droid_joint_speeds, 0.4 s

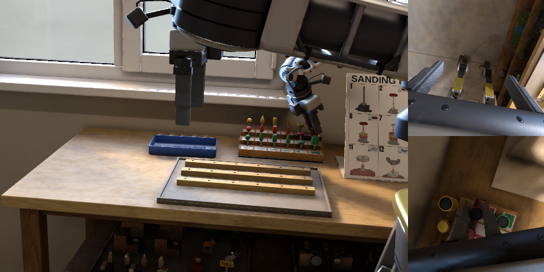R joints 27 89 -68 57 -95 68 -59, 157 -745 82, -41 -26 -88, -54 84 0, 22. L joints 101 27 -86 104 -78 96 -102, 399 64 314, 0 0 -100, 0 -100 0, 110. Torso joints 460. Base. Camera 259 846 502, 14 -95 -28, -99 -16 4

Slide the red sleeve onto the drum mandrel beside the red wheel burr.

[0.00, 0.00, 0.00, 0.00, 0.00, 0.00, 0.00, 0.66, 0.00, 0.00, 0.00, 0.00, 0.00, 0.00, 0.00, 0.00, 0.000, 0.000, 0.000, 0.000]
